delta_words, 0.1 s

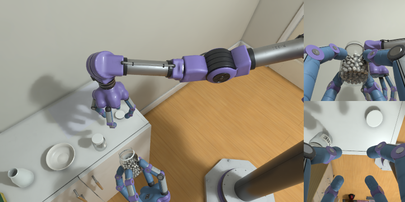R -129 804 441, 7 99 -15, 100 -8 -5, 71, tips 0 -45 179, 45 0 179, 0 45 179, -45 0 179. L -40 666 182, -44 -64 63, 87 -47 13, 49, tips 0 35 179, 35 3 179, 3 -34 178, -34 -2 178. Camera 960, 2 84 54, 100 -3 0

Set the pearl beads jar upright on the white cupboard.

R right 7 up 42 near 39 tipnear 3 cw 7 tipright 4 open 4t500498500i502500500m500501500r498500500 L right 0 close 15t500477489i467497482m497532483r529502485
